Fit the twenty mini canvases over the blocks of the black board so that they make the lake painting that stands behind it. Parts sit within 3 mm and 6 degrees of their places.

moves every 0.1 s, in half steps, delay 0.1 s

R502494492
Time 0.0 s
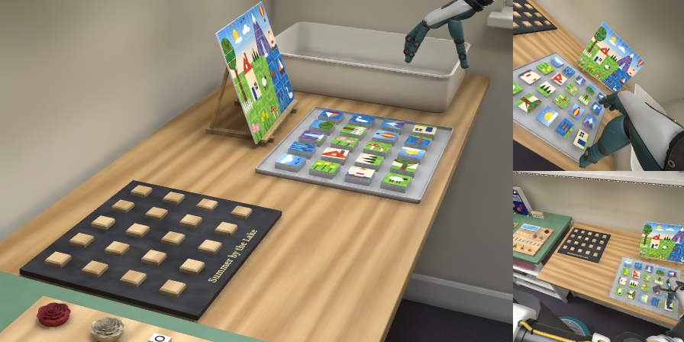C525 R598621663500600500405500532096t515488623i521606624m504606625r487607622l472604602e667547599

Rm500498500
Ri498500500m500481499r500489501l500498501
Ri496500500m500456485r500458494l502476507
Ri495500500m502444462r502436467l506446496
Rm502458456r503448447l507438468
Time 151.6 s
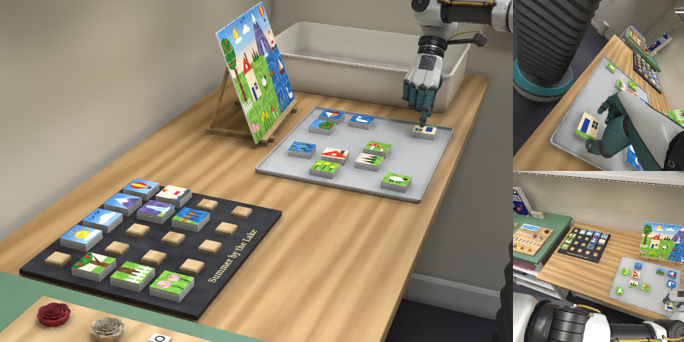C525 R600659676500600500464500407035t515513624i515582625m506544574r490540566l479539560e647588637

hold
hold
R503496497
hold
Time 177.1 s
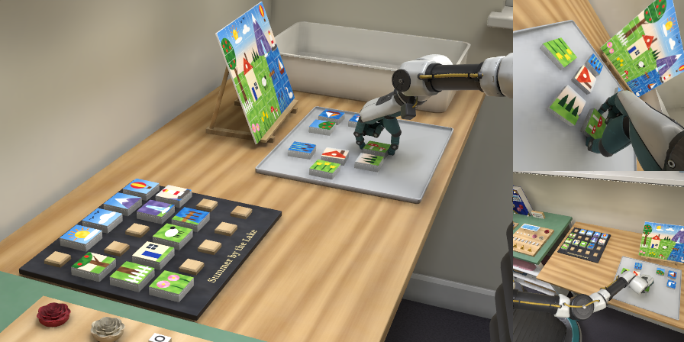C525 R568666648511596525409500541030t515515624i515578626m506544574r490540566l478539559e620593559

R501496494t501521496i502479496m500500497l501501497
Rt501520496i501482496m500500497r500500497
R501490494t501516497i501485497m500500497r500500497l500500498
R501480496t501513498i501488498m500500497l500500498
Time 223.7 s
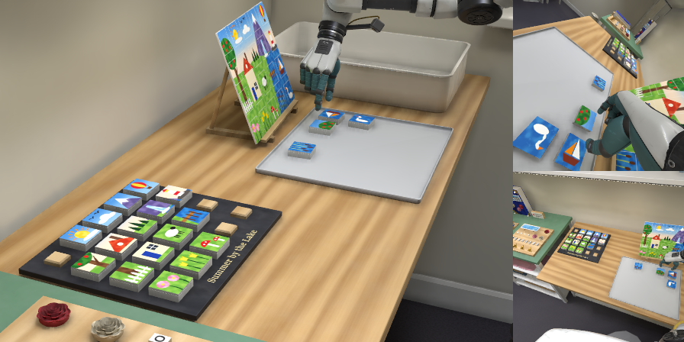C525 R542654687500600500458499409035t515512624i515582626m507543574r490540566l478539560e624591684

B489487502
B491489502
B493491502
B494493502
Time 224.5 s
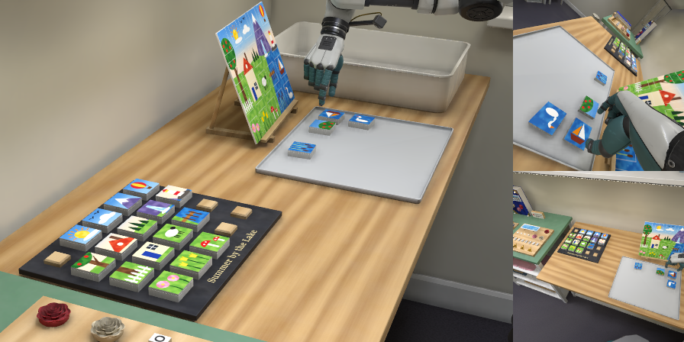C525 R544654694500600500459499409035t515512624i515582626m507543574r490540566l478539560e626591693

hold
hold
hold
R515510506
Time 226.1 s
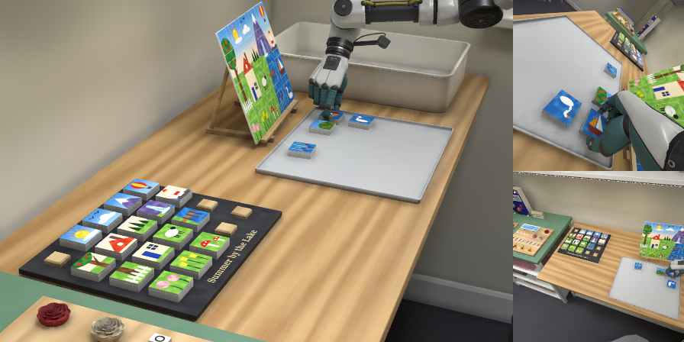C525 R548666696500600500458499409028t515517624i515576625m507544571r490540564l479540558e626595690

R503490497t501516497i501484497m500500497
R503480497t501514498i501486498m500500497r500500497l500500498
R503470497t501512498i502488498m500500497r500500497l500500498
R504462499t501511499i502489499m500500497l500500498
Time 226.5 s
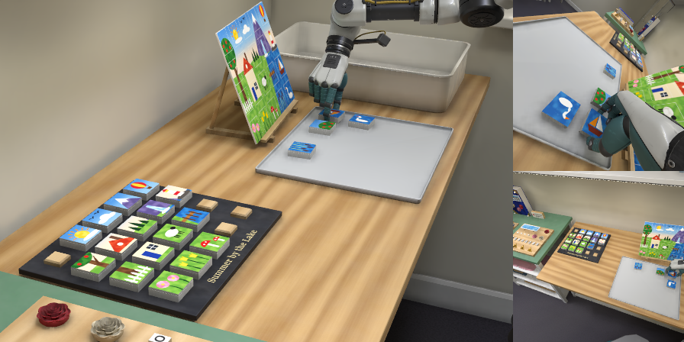C525 R548664696500600500458500409028t515517624i515577625m507544568r490540560l479540555e627594691

R498456491500506500500t500510499i501490499m500500497r500501497l500501498
R487454476500516500500m500500497l500501498
R475458453500530500500t501510499m500501498
R463470433500542500500t501509499i501490499r500501499l500501499
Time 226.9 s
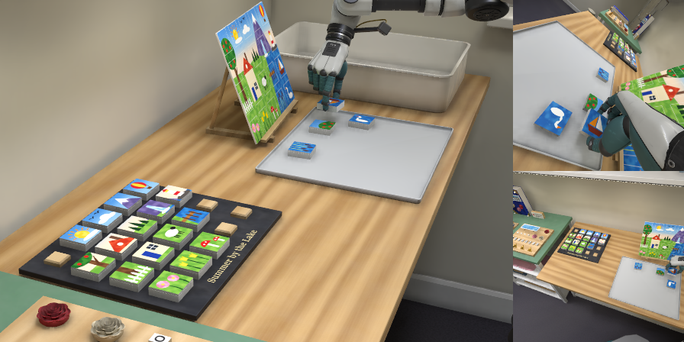C525 R546656693500600500451500413029t515517624i515577625m507544564r490541557l478541552e631592696

R451482416500554500500i501491499m500501499l500501499
R442492401500564500500r500501499
R437496396500568500500r500502499
R433496393500572500500
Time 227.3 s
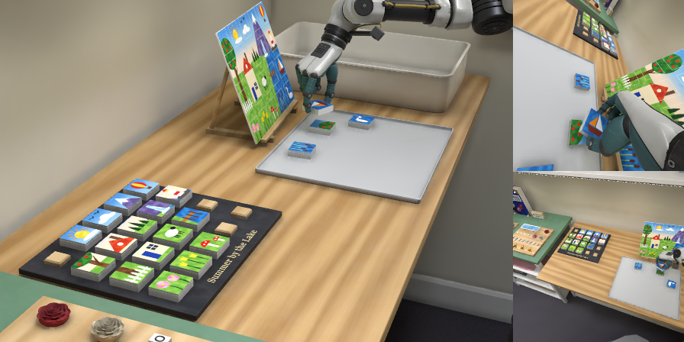C525 R536654676501600500422500438029t515517624i515577625m507545563r490542556l478542551e633599692

R433496393500572500500
R433496393500572502500
R437498396502568500500
R443498404502564500500
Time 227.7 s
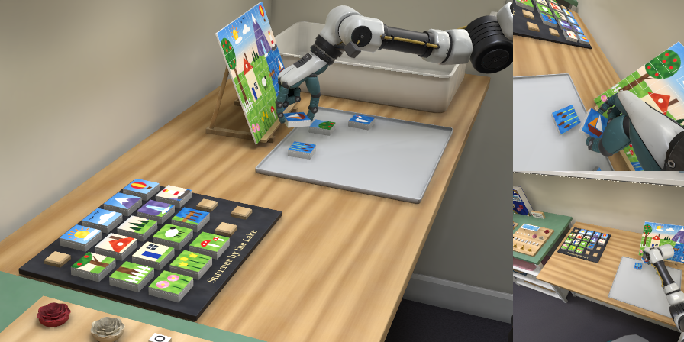C525 R522653655500600499402500483029t515517624i515577625m507545563r490543556l478542551e627613667

R452498418502554500500
R465498440502540500500
R480498462502524499500
R493496480502512500500
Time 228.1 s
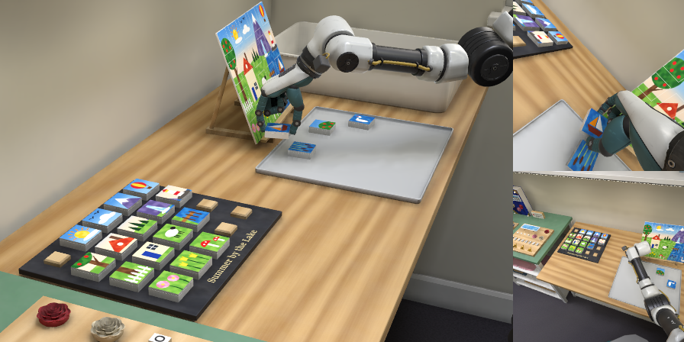C525 R513653640500600499401500517029t515517624i515577625m507545563r490543556l478542551e618612642

hold
hold
R502498499500500500500
hold
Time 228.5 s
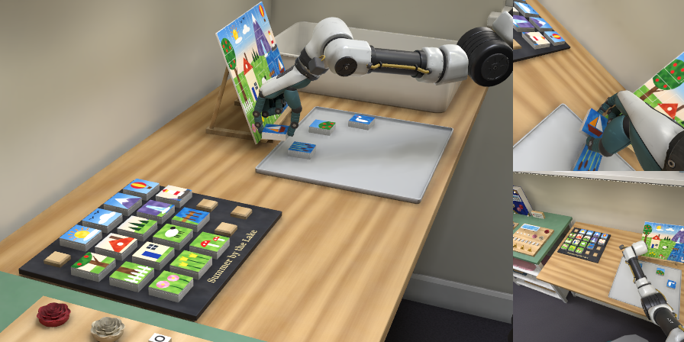C525 R513653639500600500402500520029t515517624i515577625m507545563r490543556l478542551e617611639

hold
hold
B503504499
B508511496
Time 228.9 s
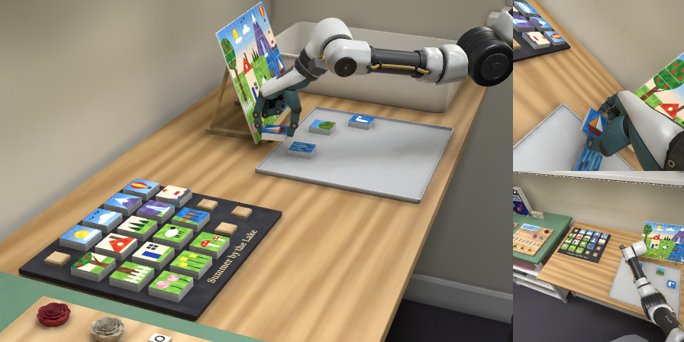C525 R512653639500600500402500520029t515517624i515577625m507545563r490543556l478542551e617611638

B515519493
B521526491
B527533489
B532539487
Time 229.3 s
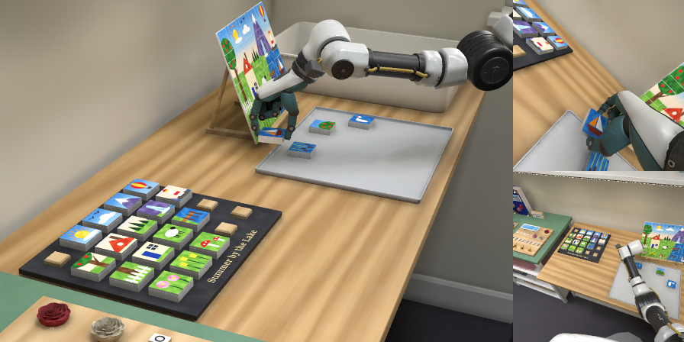C525 R510653632500600500402500522029t515517624i515577625m507545563r490543556l478542551e615611631

B536544485
B540549484
B542551483
B544554482
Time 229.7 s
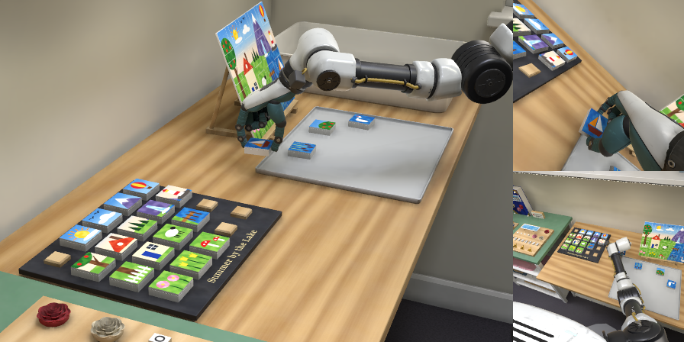C525 R503653617500600500403500526029t515517624i515577625m507545563r490543556l478542551e608611612

B545554481
B545555481
B544554482
B541551483
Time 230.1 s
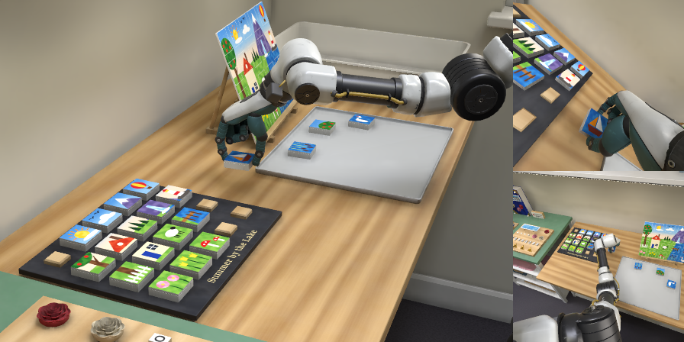C525 R493654599500600500405500532029t515517624i515577625m507545563r490543556l478542551e598611589

B539547484
B535543485
B530537487
B525531489
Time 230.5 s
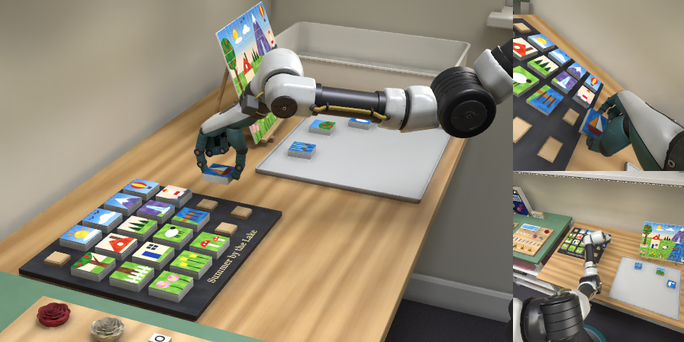C525 R485654584500600500407500536029t515517624i515577625m507545563r490543556l478542551e589611569

B520524492
B514517495
B508509497
hold
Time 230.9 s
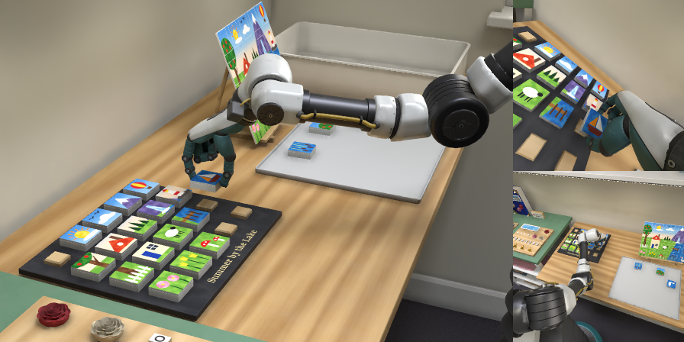C525 R480653577500600500407500538029t515517624i515577625m507545563r490543556l478542551e583611559

hold
R504496501
hold
hold
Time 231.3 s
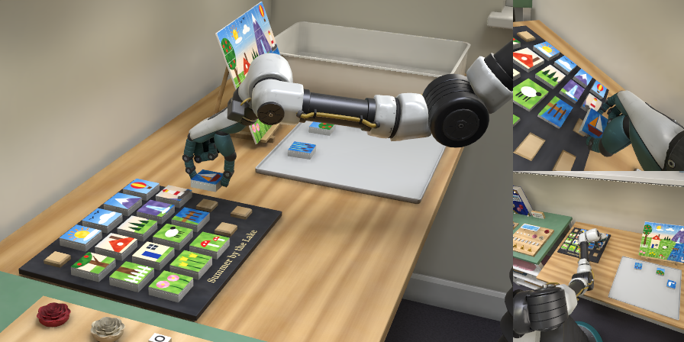C525 R481653579500600500407500538029t515517624i515577625m507545563r490543556l478542551e583611558

hold
hold
hold
hold
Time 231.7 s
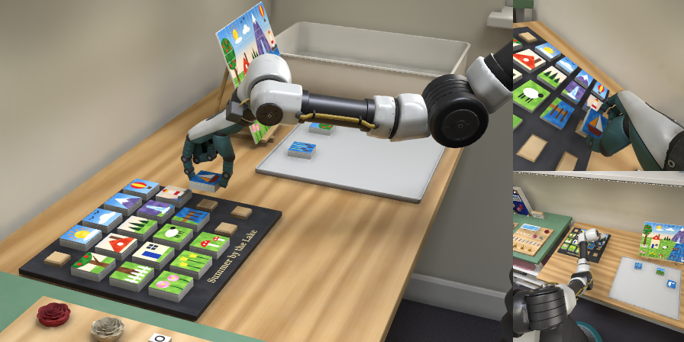C525 R480653578500600500407500538029t515517624i515577625m507545563r490543556l478542551e582611558

R502496499
hold
hold
R500508490
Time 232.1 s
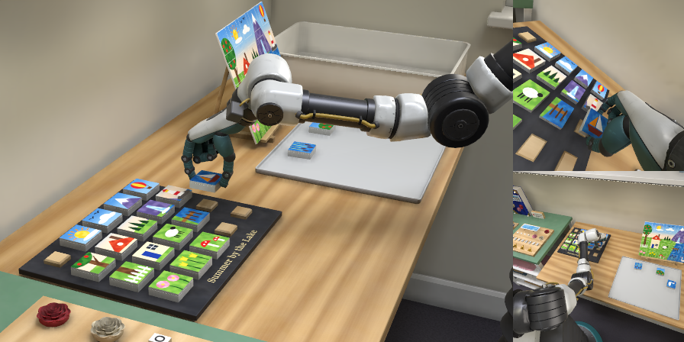C525 R480653578500600500407500538029t515517624i515577625m507545563r490543556l478542551e582611558

R501522486
R501532488
R503530495
R502528499
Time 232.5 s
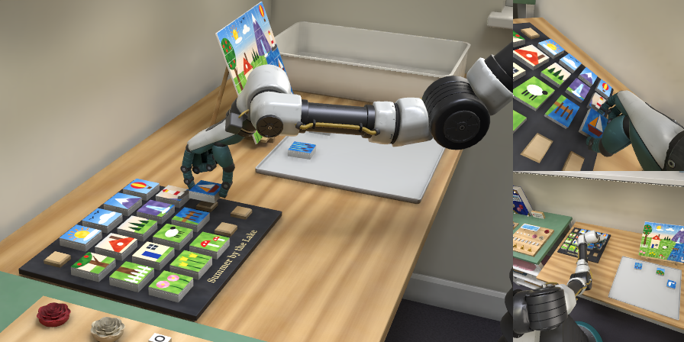C525 R480659576500600500407500538029t515517624i515577625m507545563r490543556l478542551e582611556

R502524499t501506499i500494499
R502518499t500502500i500498500
R502508499t500499500i500501500
R502502499t500497500i501503500
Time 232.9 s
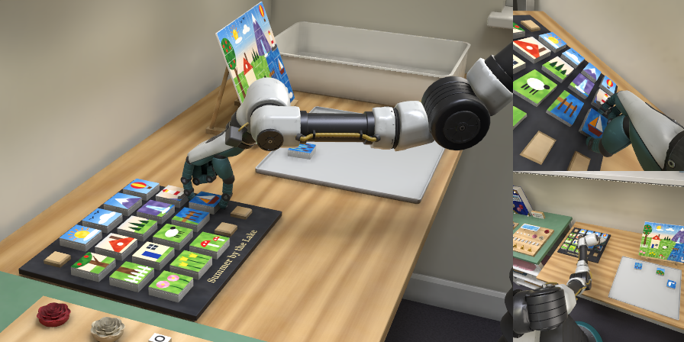C525 R480664576500600500407500538030t515516624i515578625m507545563r490543556l478542551e582611556

Ri500502500
hold
Ri500501500
hold
Ri500501500
hold
Ri500501500
hold
Ri500501500
hold
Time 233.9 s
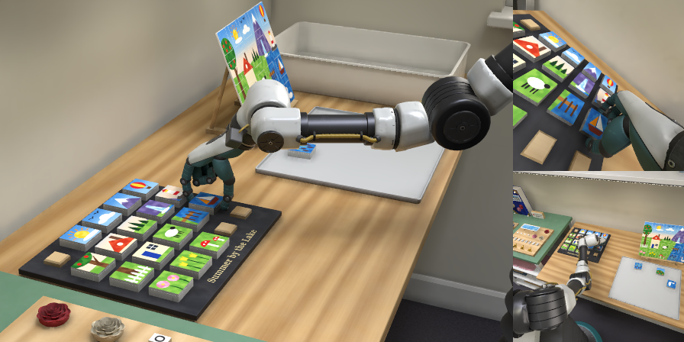C525 R480664576500600500407500538034t515513624i515580625m507545563r490543556l478542551e582611556

Ri500501500
hold
R502492500
R502484499
R500472498m500499502r500499502l500499501
R500462498i500499500m500499506r500498504l501498503
R508458508500506500500t500499500i500501500r500497505l501498505
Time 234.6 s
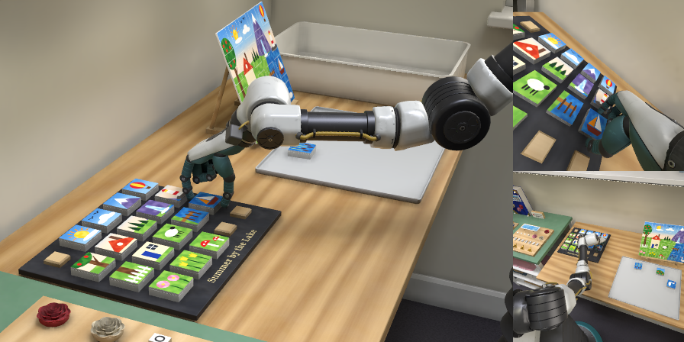C525 R480662576500600500407500538035t515513624i515581625m507545563r490543556l478541551e583612556

R520460521500516500500m500500506r500499506
R535470543500528500500m500500506r500499504
R548482565500542500500r500500504l500500502
R562494585500554500500
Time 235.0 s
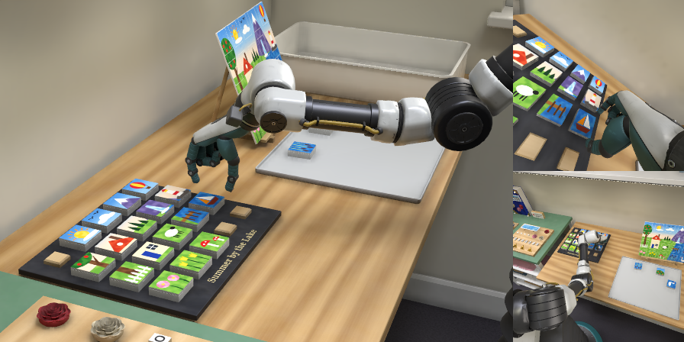C525 R483655580500600500412500547035t515513624i515582625m507544571r490540563l479539556e585613559

R571496596500562500500l500500502
R576496601500566500500m500500501r500500501l500500502
R576496601500566498500
R576496603500566498500
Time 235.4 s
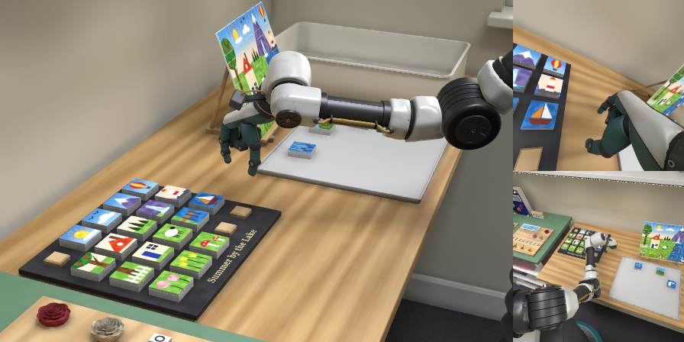C525 R496655599499600499438500579035t515512624i515582625m507544574r490540565l478539558e592616568

R574496602500566498500
R576496603500566498500
R576498601500566498500
R573500598502564500500
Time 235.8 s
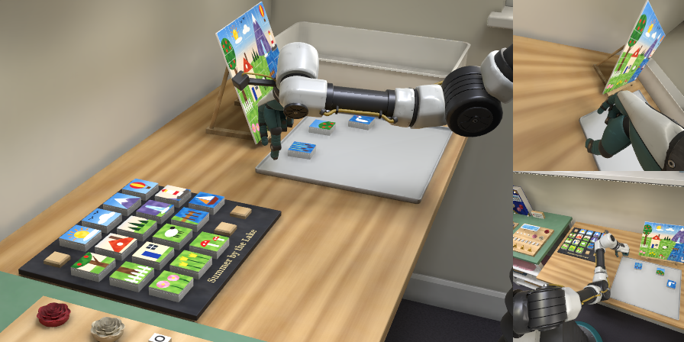C525 R511655621500600499480501598035t515512624i515582625m507544574r490540566l478539559e595613579

R566508590502560500500
R556516573500548500500
R542520556500536498500
R527516533500522498500
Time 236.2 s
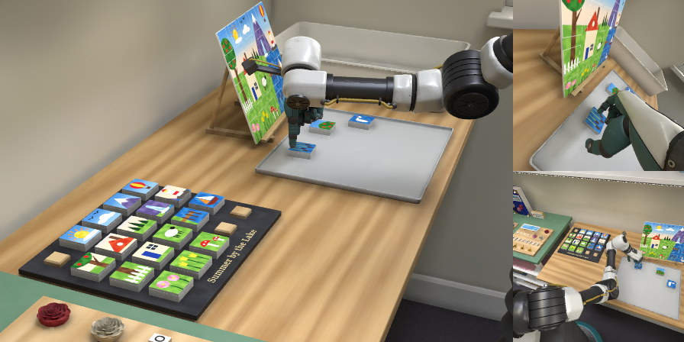C525 R524657640499600500522500598035t515512624i515582625m507544574r490540566l478539559e596609588

R515510516500512500500
hold
R502498499
hold
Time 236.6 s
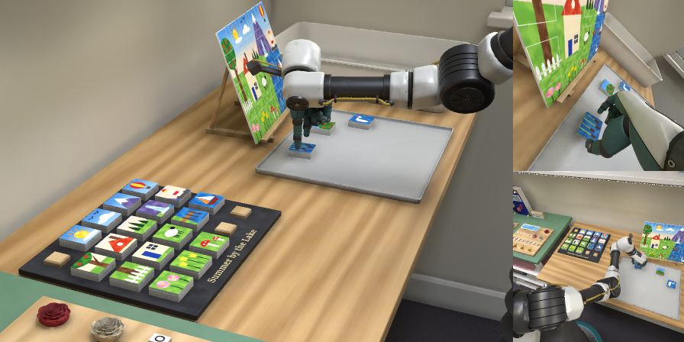C525 R527660645500600500532501595035t515512624i515582625m507544574r490540566l478539559e595607589

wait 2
R503504497
R503514497502500499500
R503524497
R500524498t500505500i500495500
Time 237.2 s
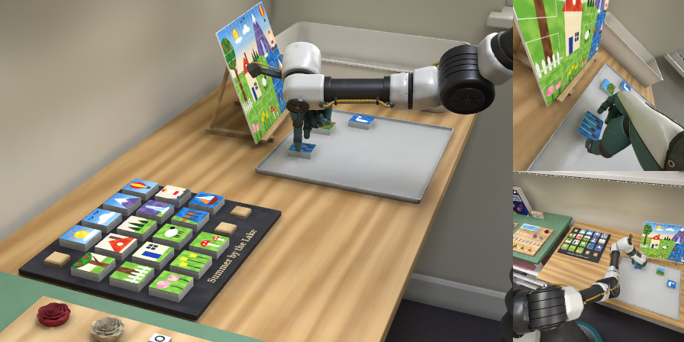C525 R528662645500600500532500595035t515512624i515582625m507544574r490540566l478539559e594608588

R502516499
R502506499t500505500i500495500
Rt500505500i500495500
Rt501515498i501485498m500500497r500500498l501500498
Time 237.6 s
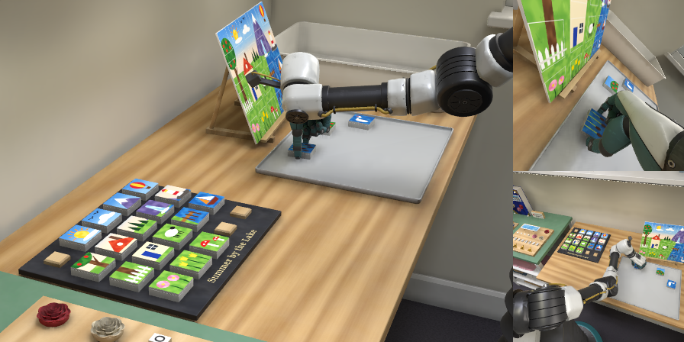C525 R527666645501600501532499595030t515516624i515578625m507544574r490540566l478539559e593608586

Rt502524495i503477495r500500497
Rt501522495i502479495m500500497l501500497
Rt501520496i502481496m500500497r500500497
R502490499t501515498i501485498m500500497r500500497l500500498
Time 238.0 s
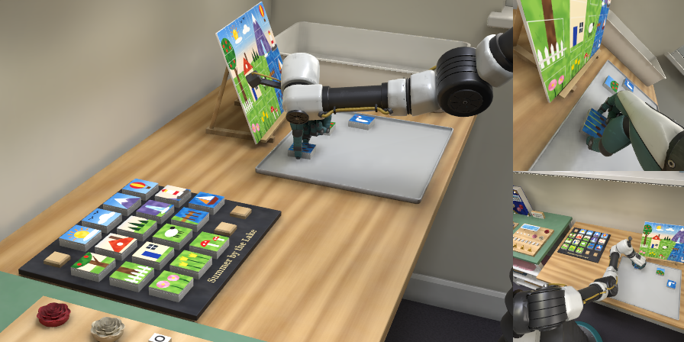C525 R528666645501600501532499595028t515517624i515576625m507544571r491540563l479539557e593608586

R502482499t501513498i502487498m500500497l500500498
R502470499t500511499i501489499m500500497r499500497l500501498
R502462499t500509499i501491499m500500497l500501498
R496456491500492500500t500508499i500492499m500500497r500501497l500501498
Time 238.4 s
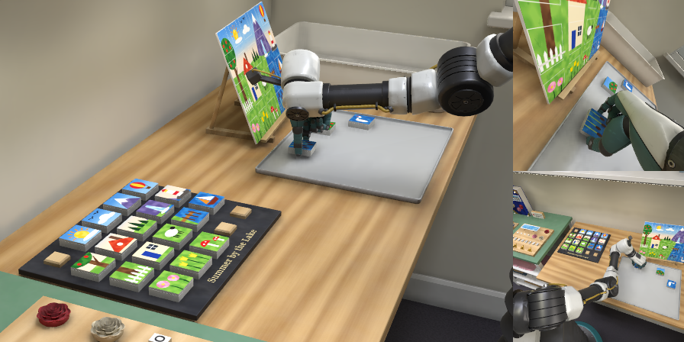C525 R528664645501600501532499595028t515517624i515577626m507544568r490540560l479540554e594608587

R486452480500480500500t501507499l500501498
R475460461500460500500i501493499m500501499r500502499
R461476441500440500500
R451490422498422500500l500500501
